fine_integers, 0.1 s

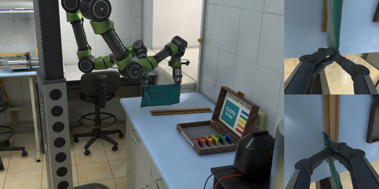R 594 -142 170, -5 -29 -96, -16 -94 29, 0, tips 0 -7 145, 12 4 147, -12 5 147. L 402 -110 169, -5 -29 -95, -15 -94 30, 0, tips 0 9 145, 12 -2 147, -12 -2 147. Base. Camera -377 -1771 759, 39 86 -33, 91 -41 1
59443,-14220,16990,28357,-2397,-372,0,0,-672,14534,1151,371,14672,-1152,470,14709,40209,-10974,16922,28315,-2285,-386,0,0,869,14540,1152,-206,14724,-1152,-201,14650,0,0,0

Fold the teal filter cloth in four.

59450,-14166,17014,28359,-2399,-372,0,0,1328,13435,1152,-1171,13866,-1151,-1151,13875,40232,-11007,16959,28319,-2290,-389,0,0,-1131,13491,1152,1536,13848,-1151,1308,13886,3,3,3
